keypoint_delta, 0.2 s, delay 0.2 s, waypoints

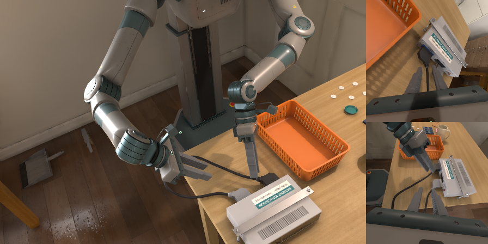R -47 788 538, 64 75 17, 26 0 -97, 30. L 108 864 574, 7 80 -59, -24 -56 -79, 33. Camera 914, -10 72 69, 99 14 0

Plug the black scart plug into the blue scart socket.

R501499501499502498499501498 L488426527500500501500500501
